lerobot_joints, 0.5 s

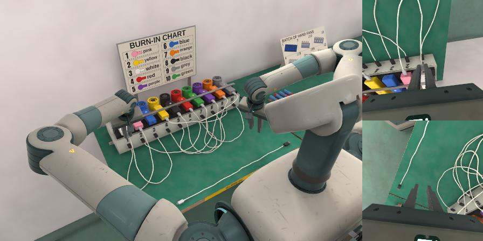R joints 114 52 -118 131 -96 89 -36, 491 -331 925, 12 -29 -95, 93 38 1, 29. L joints 104 31 -111 90 -99 65 -118, 764 184 930, 39 0 -92, 1 100 0, 12. Torso joints 643. Base. Camera -98 348 1657, 70 -36 -62, -49 -87 -5
{"right_j1.pos": 114.0, "right_j2.pos": 52.4, "right_j3.pos": -117.8, "right_j4.pos": 131.2, "right_j5.pos": -95.9, "right_j6.pos": 88.8, "right_j7.pos": -35.7, "right_grip.pos": 23, "left_j1.pos": 104.1, "left_j2.pos": 31.5, "left_j3.pos": -110.7, "left_j4.pos": 90.2, "left_j5.pos": -98.7, "left_j6.pos": 64.6, "left_j7.pos": -118.4, "left_grip.pos": 9, "t1.pos": 643.3, "forward.pos": 0.0, "left.pos": 0.0, "turn_left.pos": 0.0}

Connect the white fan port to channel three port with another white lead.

{"right_j1.pos": 115.7, "right_j2.pos": 71.9, "right_j3.pos": -123.2, "right_j4.pos": 134.9, "right_j5.pos": -100.4, "right_j6.pos": 93.1, "right_j7.pos": -32.6, "right_grip.pos": 23, "left_j1.pos": 104.0, "left_j2.pos": 31.4, "left_j3.pos": -110.7, "left_j4.pos": 90.0, "left_j5.pos": -98.7, "left_j6.pos": 64.6, "left_j7.pos": -118.5, "left_grip.pos": 0, "t1.pos": 643.5, "forward.pos": 0.1, "left.pos": 0.0, "turn_left.pos": 0.0}
